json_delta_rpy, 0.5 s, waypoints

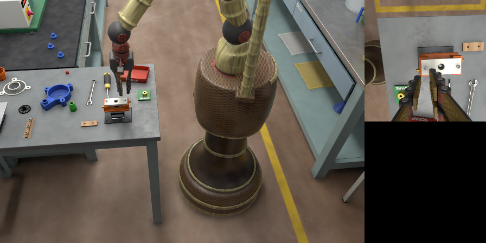R 483 250 994, 4 0 -100, 97 23 4, 17. Base. Camera 140 1290 1974, 6 -67 -74, -99 -11 2

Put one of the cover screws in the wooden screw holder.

{"arm": {"position": {"x": -4.0, "y": 5.8, "z": -16.4}, "rotation": {"roll": 0.2, "pitch": 0.8, "yaw": -0.1}}, "base": {"forward": 0.0, "left": 0.1, "turn_left": 0.0}}
